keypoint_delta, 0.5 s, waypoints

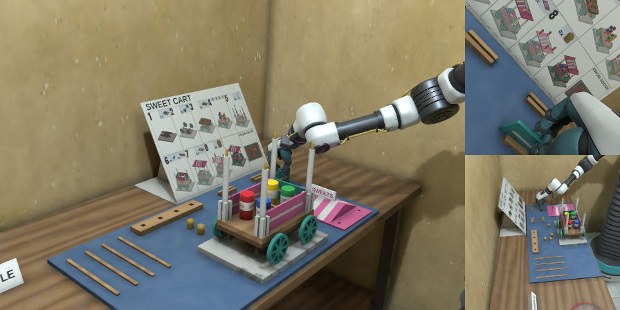R 166 557 1392, 14 97 17, -76 0 65, 0, tips 15 40 124, 23 54 125, 6 54 125, -9 40 59, -21 39 53. Base. Camera 617, 1 34 94, 100 -3 0

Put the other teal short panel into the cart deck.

R496460488503499502500500499t502514495i498492497m500492496r499502498l500501498
